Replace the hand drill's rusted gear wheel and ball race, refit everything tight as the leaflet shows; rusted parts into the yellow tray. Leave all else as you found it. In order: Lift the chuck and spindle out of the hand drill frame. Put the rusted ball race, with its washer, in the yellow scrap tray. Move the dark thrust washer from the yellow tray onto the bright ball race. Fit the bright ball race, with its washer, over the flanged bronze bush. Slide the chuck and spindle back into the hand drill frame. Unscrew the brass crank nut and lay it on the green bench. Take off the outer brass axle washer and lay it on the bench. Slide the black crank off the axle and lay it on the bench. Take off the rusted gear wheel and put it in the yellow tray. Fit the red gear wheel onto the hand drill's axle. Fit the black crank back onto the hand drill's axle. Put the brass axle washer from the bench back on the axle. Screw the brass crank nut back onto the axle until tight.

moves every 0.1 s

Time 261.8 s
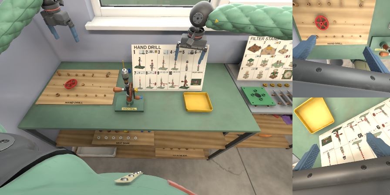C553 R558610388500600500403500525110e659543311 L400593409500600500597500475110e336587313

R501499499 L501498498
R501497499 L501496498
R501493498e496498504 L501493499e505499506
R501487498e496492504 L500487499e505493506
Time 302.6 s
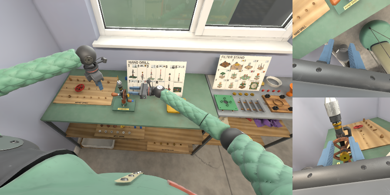C553 R474682397401504510510500600035e609654296 L435648376500600500566500425034e332592303

R521546495501496506500
R513529495501496504500
R506509498
hold
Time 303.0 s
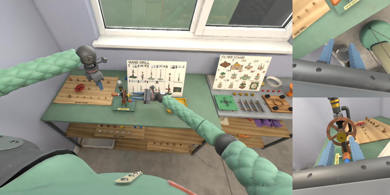C553 R479693396400500506506500600035e603660291 L435648376500600500566500425034e332592303

hold
hold
hold
hold
R500498500
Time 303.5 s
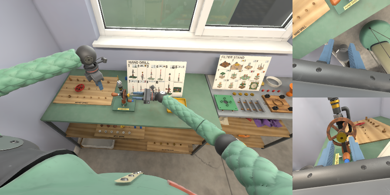C553 R479692396400500506506500600035e603660291 L435648376500600500566500425034e332592303

hold
hold
hold
R490499499500499500500
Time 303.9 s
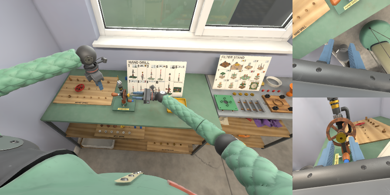C553 R479692397400500506506500600035e603660291 L435648376500600500566500425034e332592303

R480499500
R477499500
R482499500496500500500
R490498499478500501500
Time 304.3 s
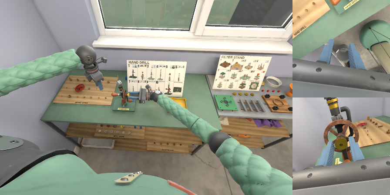C553 R470693397400500505505505600035e597660294 L435648376500600500566500425034e332592303

R498498499458500502500e501486517
R502498499447500503500
R502498499446500503500
R500499498445500503500
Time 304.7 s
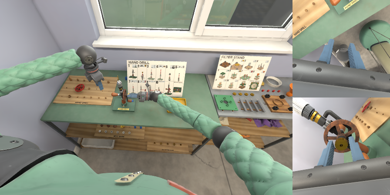C553 R470693397400500505503572569035e600655299 L435648376500600500566500425034e332593303

R500498499445500503500
R500498498445499503500e501481520
R501498499447500503500
R501498499445500503500
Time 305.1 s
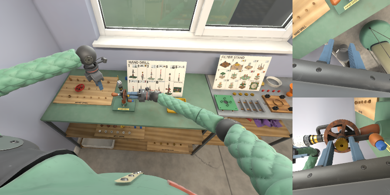C553 R469693397400500505499600497035e604648305 L435648376500600500566500425034e332592303

R501499498445500503500
R501498499445499503500
R501498499446499503500e496478521
R500498499446500503500
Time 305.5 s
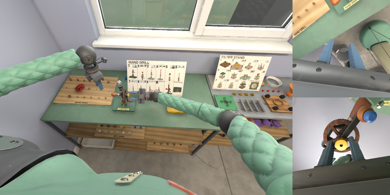C553 R469693397400499505496567426035e606640312 L435648376500600500566500425034e332592303

R501498499447500502500
R501498498446499503500
R501498498445499503500
R500499498445500503500
